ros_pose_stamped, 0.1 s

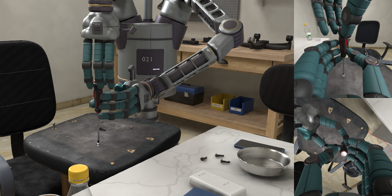R 835 -231 215, 0 0 -100, 99 -13 0, 37, tips 0 -34 232, 37 31 234, 0 32 235, -37 31 234. L 827 -238 120, 74 -67 -1, -67 -74 0, 18, tips 0 25 232, 37 -26 234, 0 -21 236, -37 -15 235. Camera 2074 -177 461, -97 8 -25, 8 100 1
right_pose: {position: {x: 0.8354, y: -0.2314, z: 0.2148}, orientation: {x: -0.751, y: -0.661, z: 0.000, w: 0.000}}
right_gripper: {position: 0.0373}
right_thumb: {thumb_x: 0.0000, thumb_y: -0.0340, thumb_z: 0.2317}
right_index: {index_x: 0.0368, index_y: 0.0305, index_z: 0.2344}
right_middle: {middle_x: 0.0000, middle_y: 0.0315, middle_z: 0.2346}
right_ring: {ring_x: -0.0368, ring_y: 0.0312, ring_z: 0.2345}
left_pose: {position: {x: 0.8273, y: -0.2384, z: 0.1203}, orientation: {x: 0.663, y: -0.254, z: 0.658, w: 0.252}}
left_gripper: {position: 0.0181}
left_thumb: {thumb_x: 0.0000, thumb_y: 0.0253, thumb_z: 0.2317}
left_index: {index_x: 0.0368, index_y: -0.0263, index_z: 0.2345}
left_middle: {middle_x: 0.0000, middle_y: -0.0211, middle_z: 0.2356}
left_ring: {ring_x: -0.0368, ring_y: -0.0151, ring_z: 0.2347}

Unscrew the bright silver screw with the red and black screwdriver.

right_pose: {position: {x: 0.8418, y: -0.2328, z: 0.2147}, orientation: {x: -0.882, y: -0.471, z: -0.004, w: 0.001}}
right_gripper: {position: 0.0369}
right_thumb: {thumb_x: 0.0000, thumb_y: -0.0338, thumb_z: 0.2324}
right_index: {index_x: 0.0369, index_y: 0.0308, index_z: 0.2345}
right_middle: {middle_x: 0.0000, middle_y: 0.0314, middle_z: 0.2347}
right_ring: {ring_x: -0.0369, ring_y: 0.0313, ring_z: 0.2344}
left_pose: {position: {x: 0.8276, y: -0.2385, z: 0.1202}, orientation: {x: 0.663, y: -0.254, z: 0.658, w: 0.251}}
left_gripper: {position: 0.0033}
left_thumb: {thumb_x: 0.0000, thumb_y: 0.0205, thumb_z: 0.2298}
left_index: {index_x: 0.0369, index_y: -0.0230, index_z: 0.2335}
left_middle: {middle_x: 0.0000, middle_y: -0.0182, middle_z: 0.2345}
left_ring: {ring_x: -0.0369, ring_y: -0.0124, ring_z: 0.2334}
